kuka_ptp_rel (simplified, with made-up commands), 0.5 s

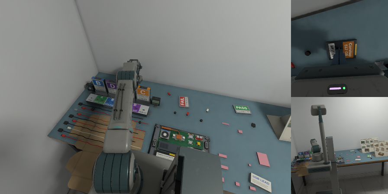R joints 75 81 -1 38 1 61 -158, 242 -683 23, 0 0 -100, -99 14 0, 1. Torso joints 607. Base. Head -74 49. Camera -55 74 815, 18 -64 -75, -96 -27 0

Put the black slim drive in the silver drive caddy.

PTP_REL {A1 0.04, A2 -4.14, A3 0.09, A4 3.12, A5 -0.14, A6 1.05, A7 0.24}
GRIP(0.1)
